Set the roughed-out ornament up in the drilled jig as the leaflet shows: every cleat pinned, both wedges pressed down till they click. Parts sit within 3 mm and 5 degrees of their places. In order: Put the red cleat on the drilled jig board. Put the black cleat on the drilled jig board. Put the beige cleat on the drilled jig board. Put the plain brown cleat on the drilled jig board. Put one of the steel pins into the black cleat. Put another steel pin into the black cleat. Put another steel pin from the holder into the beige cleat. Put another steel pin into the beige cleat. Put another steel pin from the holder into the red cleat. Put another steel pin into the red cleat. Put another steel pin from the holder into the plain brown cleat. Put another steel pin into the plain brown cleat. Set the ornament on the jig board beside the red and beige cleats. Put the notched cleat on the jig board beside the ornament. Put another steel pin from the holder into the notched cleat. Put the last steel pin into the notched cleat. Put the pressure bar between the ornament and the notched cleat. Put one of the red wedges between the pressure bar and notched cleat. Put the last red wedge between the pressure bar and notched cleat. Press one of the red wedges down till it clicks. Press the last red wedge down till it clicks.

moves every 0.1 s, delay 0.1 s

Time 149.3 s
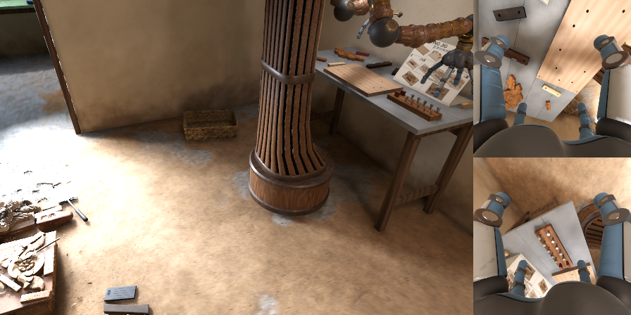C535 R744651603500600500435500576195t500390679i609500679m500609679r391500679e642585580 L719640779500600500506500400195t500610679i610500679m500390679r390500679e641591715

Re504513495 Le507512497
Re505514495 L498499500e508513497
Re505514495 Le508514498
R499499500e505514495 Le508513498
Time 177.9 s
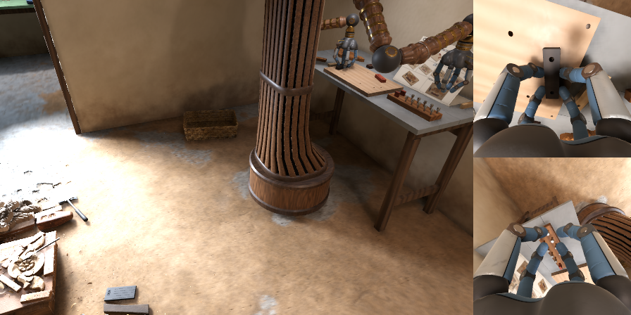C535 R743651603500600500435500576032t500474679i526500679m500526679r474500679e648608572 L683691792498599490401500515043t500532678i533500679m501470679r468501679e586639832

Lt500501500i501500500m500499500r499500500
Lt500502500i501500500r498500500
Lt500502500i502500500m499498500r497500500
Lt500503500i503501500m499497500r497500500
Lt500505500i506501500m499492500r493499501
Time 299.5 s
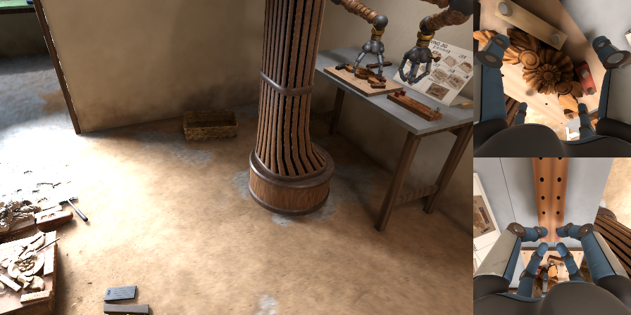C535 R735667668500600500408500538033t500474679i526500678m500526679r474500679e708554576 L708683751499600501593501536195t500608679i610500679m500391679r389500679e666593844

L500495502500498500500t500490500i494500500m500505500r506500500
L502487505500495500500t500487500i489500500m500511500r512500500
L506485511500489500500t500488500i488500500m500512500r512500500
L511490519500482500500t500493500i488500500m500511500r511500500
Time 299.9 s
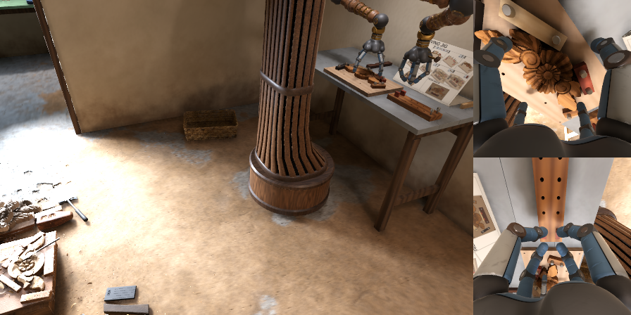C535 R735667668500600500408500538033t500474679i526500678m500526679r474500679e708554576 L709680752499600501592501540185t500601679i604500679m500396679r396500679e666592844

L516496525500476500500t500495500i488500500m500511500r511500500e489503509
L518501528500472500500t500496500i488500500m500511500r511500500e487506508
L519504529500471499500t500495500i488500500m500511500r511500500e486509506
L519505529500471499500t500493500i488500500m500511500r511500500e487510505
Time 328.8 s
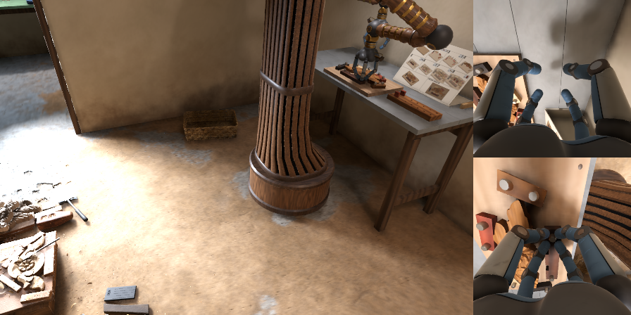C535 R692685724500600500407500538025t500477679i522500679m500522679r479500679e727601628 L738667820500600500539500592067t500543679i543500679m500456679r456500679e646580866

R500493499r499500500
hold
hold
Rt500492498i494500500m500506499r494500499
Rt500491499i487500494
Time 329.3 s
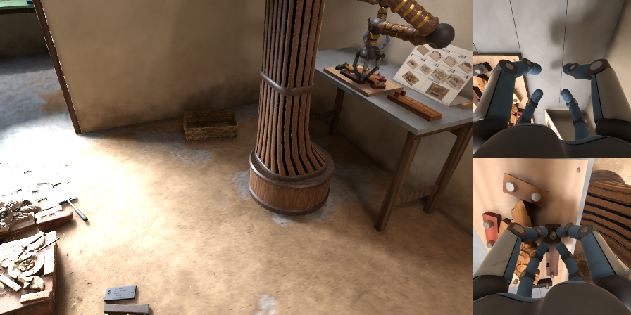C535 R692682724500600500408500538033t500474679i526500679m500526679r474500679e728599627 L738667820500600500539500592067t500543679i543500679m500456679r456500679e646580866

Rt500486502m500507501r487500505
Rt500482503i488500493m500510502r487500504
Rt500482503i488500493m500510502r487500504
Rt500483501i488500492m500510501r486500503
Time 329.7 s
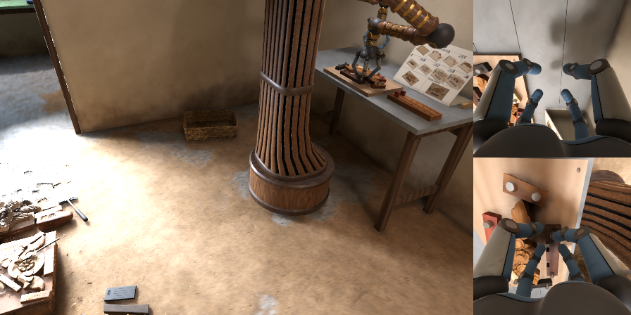C535 R692682724500600500407500538061t500455680i512500672m500535679r461500682e728599627 L738667820500600500539500592067t500543679i543500679m500456679r456500679e646580866

Rt500483501i489500492m500510502r486500503
Rt500484500i489500492m500510502r486500503
Rt500484499i490500491m500510501r486500502
Rt500485498i490500491m500509500r486500501
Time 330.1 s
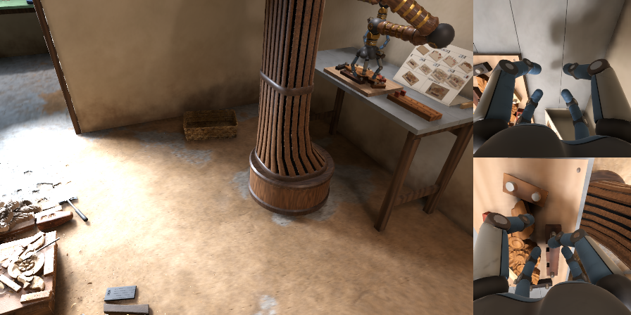C535 R692682724500600500407500538090t500436681i500500664m500546681r446500685e728599627 L738667820500600500539500592067t500543679i543500679m500456679r456500679e646580866

Rt500486498i490500491m500509500r486500501
Ri491500490m500510500r485500500
Ri491500490m500510500r485500499
Ri492500490m500510500r485500499
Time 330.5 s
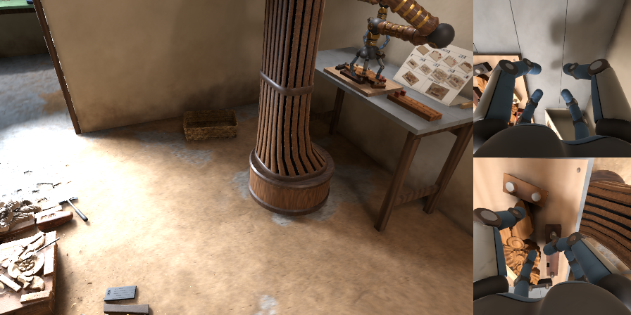C535 R692682724500600500407500538118t500419679i488500653m500557681r429500687e728599627 L738667820500600500539500592067t500543679i543500679m500456679r456500679e646580866

Ri492500489m500510499r485500498
Ri493500489m500510499r485500498
Ri493500489m500509499r486500497
R500498499i495500490m500510499r486500497
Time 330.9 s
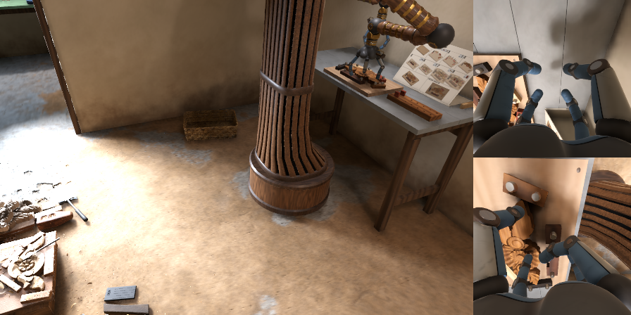C535 R692682724500600500407500538131t500418679i478500640m500569681r411500685e728599627 L738667820500600500539500592067t500543679i543500679m500456679r456500679e646580866

R503493496500503500500i496500492m500510499r486500496
R509488491499507500500i498500494m500508499r486500496
R519490481498515501500i499500495m500505499r486500495
R530494472498523502500i500500495r487500495
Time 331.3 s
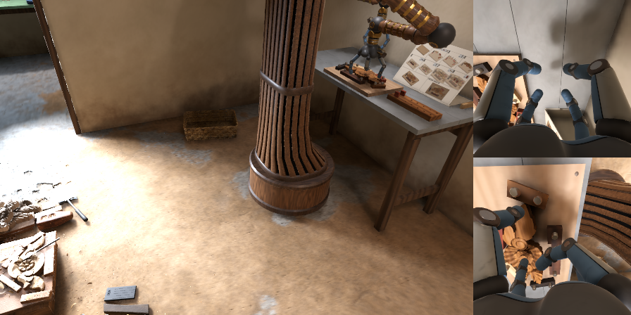C535 R694680722500600499410500543142t500418679i473500630m500580680r394500681e728598625 L738667820500600500539500592067t500543679i543500679m500456679r456500679e646580866

R536499467497527502500i500500496r490500495e479499460
R537502465497528502500i500500496r491500495
R538503465497528502500i500500496r492500496
R538503465497528503500i500500496r491500495
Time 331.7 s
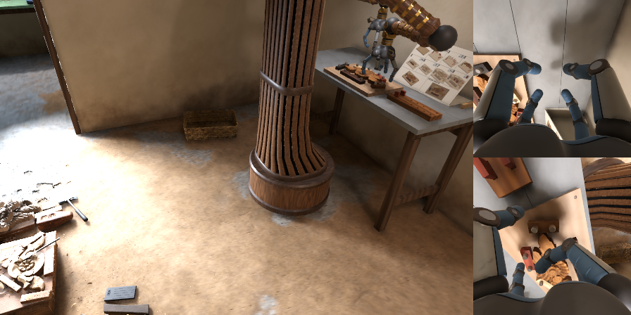C535 R709679708496600497433500574145t500418679i473500624m500582679r381500675e719597608 L738667820500600500539500592067t500543679i543500679m500456679r456500679e646580866

R538502465498528503500i500500496r492500495
R538502465498528502500i501500496r494500496
R538503465499528502500i501500496r494500495
R537503466499528503500i501500496r493500495
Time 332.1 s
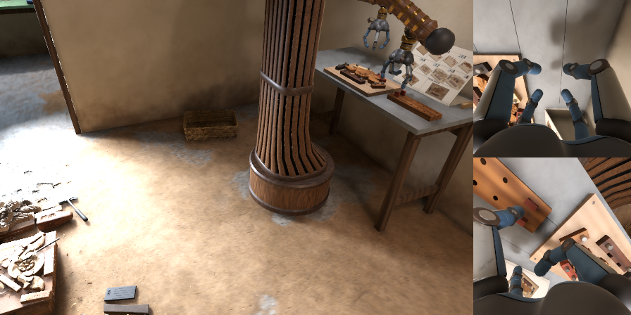C535 R729680691488599497477500597145t500418679i473500618m500582679r371500669e706597592 L738667820500600500539500592067t500543679i543500679m500456679r456500679e646580866

R537503465499528503500i501500496r493500495
R538502465500528503500r492500494
R538502465500528503500i500500498
R537503465500528503500
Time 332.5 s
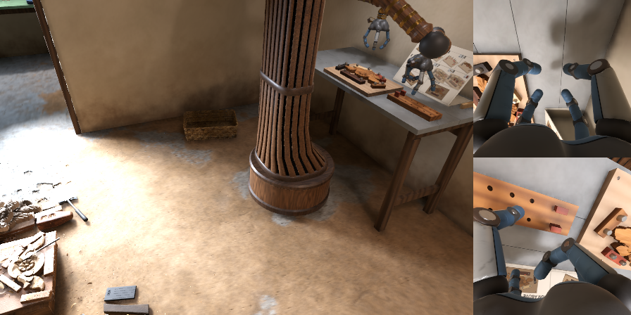C535 R744681677483598503516500599145t500418679i474500614m500582679r363500664e700599588 L738667820500600500539500592067t500543679i543500679m500456679r456500679e646580866

R537503465501528502500
R537502465502528502500e494503497
R537502465502528502500e497501498
R537502465502528501500
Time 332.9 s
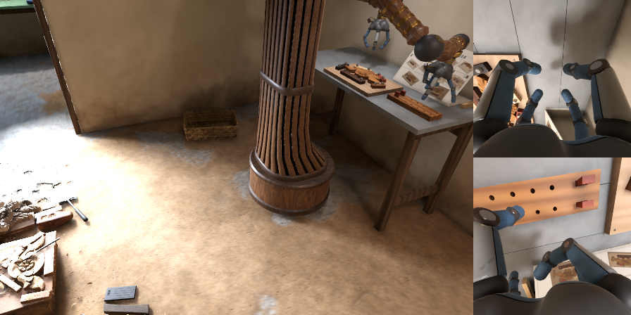C535 R761683661481597513557500582145t500418679i474500613m500582679r360500661e695601586 L738667820500600500539500592067t500543679i543500679m500456679r456500679e646580866

R536502466502528501500
R534502468502527501500
R528501474501522500500
R521501483501515500500e505499503
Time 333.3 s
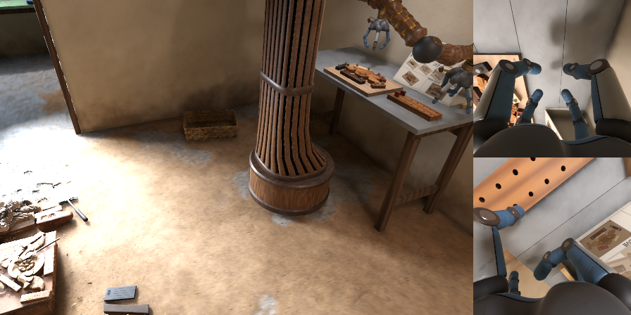C535 R778684646485596524586501551145t500418679i474500613m500582679r360500661e694603586 L738667820500600500539500592067t500543679i543500679m500456679r456500679e646580866

R518500495500509499500e512497506
R520500505e519496512
R529500513e531494522
R540501518500500499500e541491531
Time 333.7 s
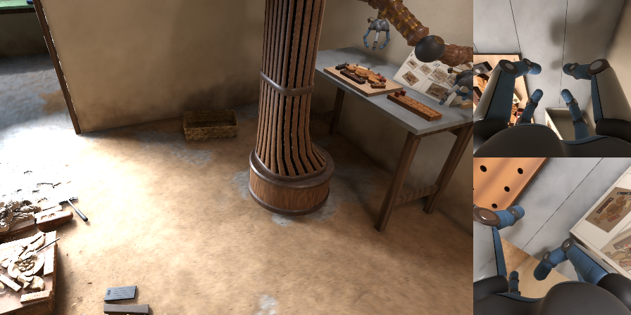C535 R788685643489596527593501537145t500418679i474500613m500582679r360500661e698602589 L738667820500600500539500592067t500543679i543500679m500456679r456500679e646580866

R546502520e546488538
R547502521e547486543
R544503520
R540503518
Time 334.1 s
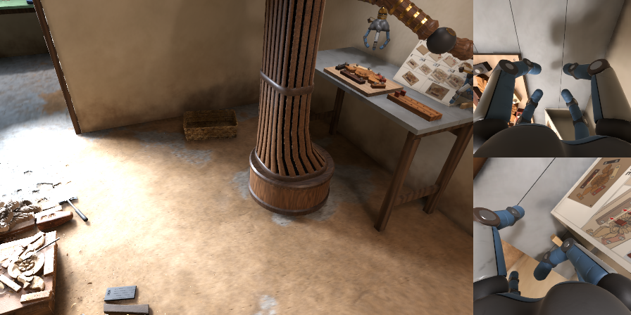C535 R807687651488595528593501537145t500418679i474500613m500582679r360500661e717596604 L739667820500600500539500592067t500543679i543500679m500456679r456500679e646580866

R530505514
R519507509
R508505504
hold
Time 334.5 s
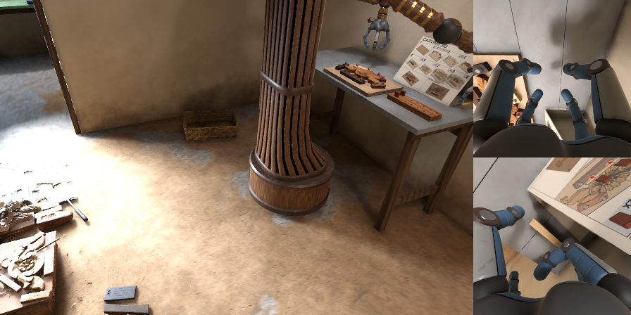C535 R822690657488595528593501537145t500418679i474500613m500582679r360500661e730592623 L739667820500600500539500592067t500543679i543500679m500456679r456500679e646580866

R499499500
hold
R498498501
hold
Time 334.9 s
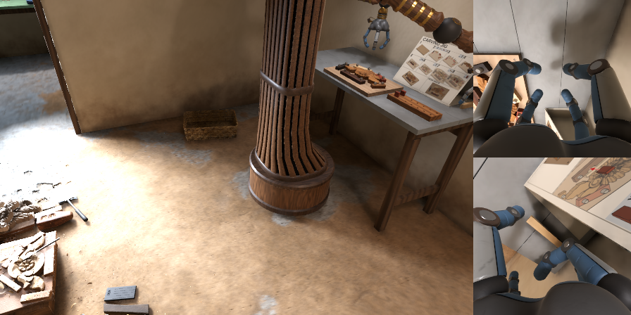C535 R823690657489596527593500536145t500418679i474500613m500582679r360500661e731592624 L738667820500600500539500592067t500543679i543500679m500456679r456500679e646580866

R498499501
R498503501
R499507500500501500500
R499509500
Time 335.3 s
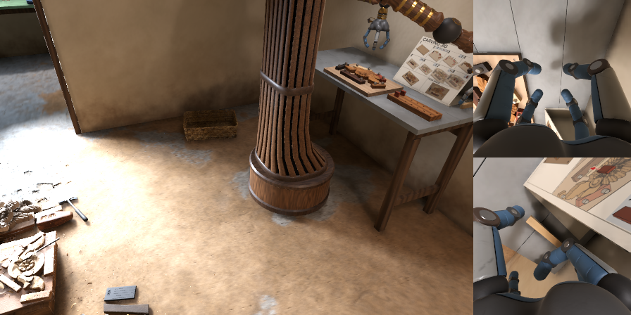C535 R823691657489596527593500537145t500418679i474500613m500582679r360500661e730593624 L738667820500600500539500592067t500543679i543500679m500456679r456500679e646580866

R498508500
R498504501
hold
R498498500
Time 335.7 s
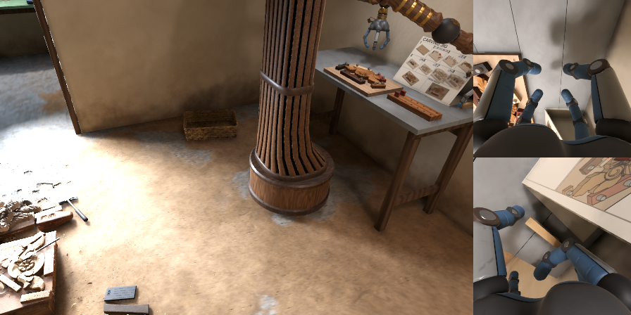C535 R823695657489596528593500536145t500418679i474500613m500582679r360500661e731594628 L738667820500600500539500592067t500543679i543500679m500456679r456500679e646580866

hold
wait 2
R497498501
R497497502
hold
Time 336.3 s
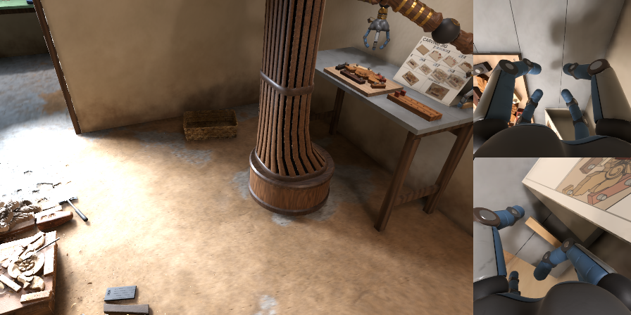C535 R823695657489596527593500536145t500418679i474500613m500582679r360500661e731594627 L738667820500600500539500592067t500543679i543500679m500456679r456500679e646580866

R497498501
hold
hold
Rt500511500m500493500
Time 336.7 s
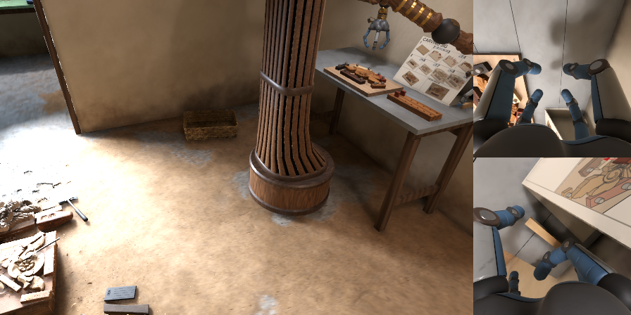C535 R823695657489596527593500536145t500418679i474500613m500582679r360500661e731594627 L738667820500600500539500592067t500543679i543500679m500456679r456500679e646580866

hold
Rt500510500
Rm500494500
Rt500503500m500494500
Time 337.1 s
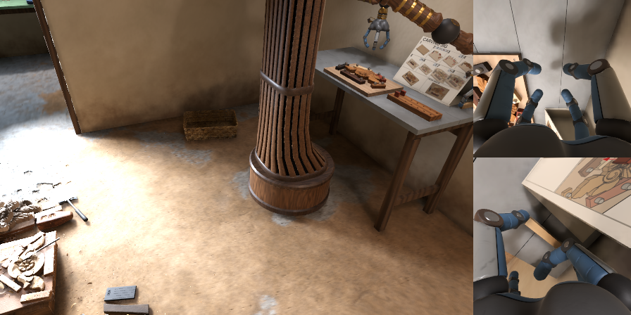C535 R823695657489596527593500536128t500428679i474500613m500576679r360500661e731594627 L738667820500600500539500592067t500543679i543500679m500456679r456500679e646580866

Rt500504499m500494500
Rt500506499m500494500
Rt500507499
Rt500508499
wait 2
R494490499500501500500
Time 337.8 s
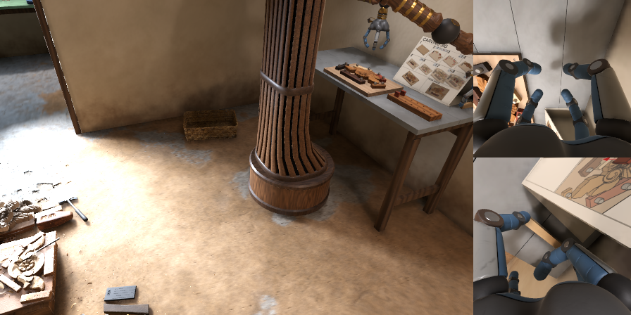C535 R823695657489596527593500536126t500431678i474500613m500576679r360500661e731594627 L738667820500600500539500592067t500543679i543500679m500456679r456500679e646580866

R489482496500502500500
R479482491500505500500e483502466
R470486489500507501500e475506461
R465489487501508501500e468514463
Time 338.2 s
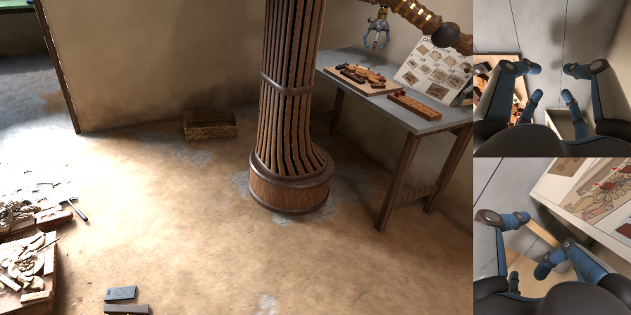C535 R816689655491596527595500530126t500431678i474500613m500576679r360500661e725595615 L738667820500600500539500592067t500543679i543500679m500456679r456500679e646580866

R458491485501510501500e457526467
R452491483501512500500
R448492486501513500500
R447493492501514501500
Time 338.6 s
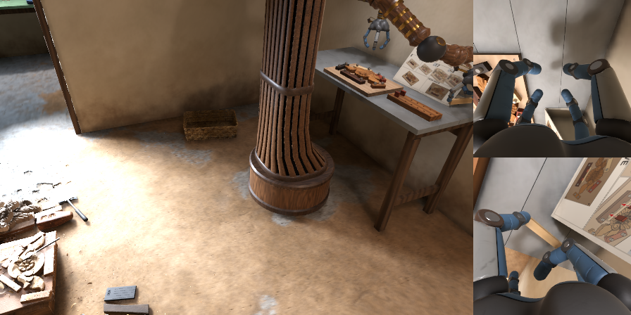C535 R798685648497596529599499514126t500431678i474500613m500576679r360500661e704605597 L738667820500600500539500592067t500543679i543500679m500456679r456500679e646580866

R448493503501515502500e453521484
R450493515500514502500e458519491
R454493525500514501500e466517497
R458493533500513501500e473514500
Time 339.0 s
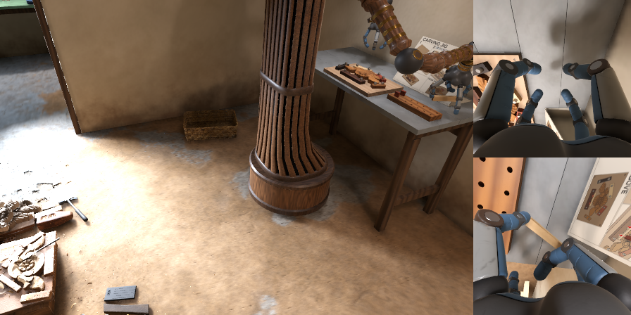C535 R774682653505596529599499488126t500431678i474500613m500576679r360500661e676617588 L738667820500600500539500592067t500543679i543500679m500456679r456500679e646580866

R461494537501512502500e479515506
R463494539501512502500e482518512
R463494540500512501500e483520515
R464493540500512501500e484520517
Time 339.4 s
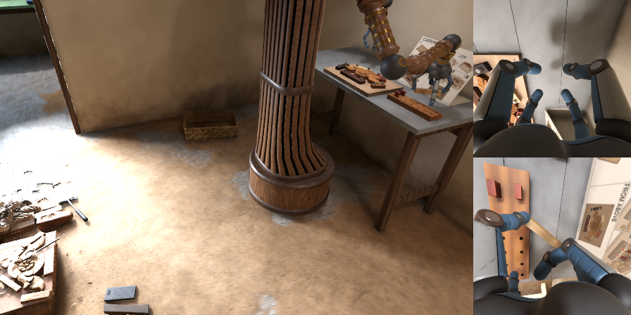C535 R759679667509596528596500471126t500431678i474500613m500576679r360500661e667623590 L738667820500600500539500592067t500543679i543500679m500456679r456500679e646580866

R464493540500513501500e488515514
R464493540500513500500e500500500
R464493539500512500500e513487489
R464493539501511501500e523483489
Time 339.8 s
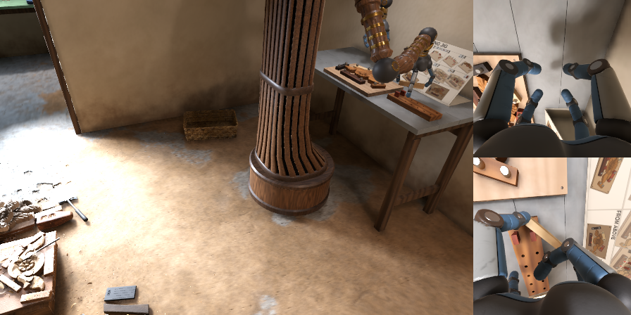C535 R744676685515596525588499452126t500431678i474500613m500576679r360500661e661628594 L738667820500600500539500592067t500543679i543500679m500456679r456500679e646580866

R464494539501512501500e529485494
R464494539501512501500e523499508
R464493539501512501500e510516524
R463493540501512500500e502525534
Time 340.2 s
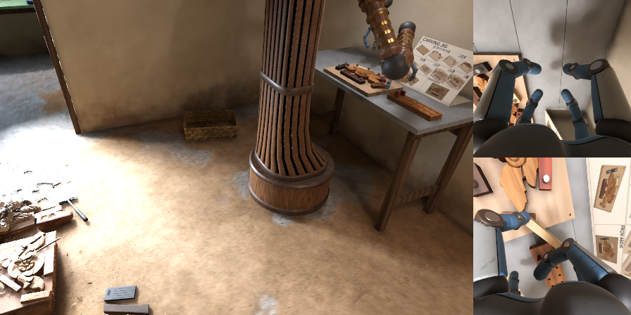C535 R728674703518596523577500436126t500431678i474500613m500576679r360500661e671624593 L738667820500600500539500592067t500543679i543500679m500456679r456500679e646580866

R463493540500512500500e513519534
R464493539500512500500e518517537
R465494539500512500500e507524545
R464494539500512501500
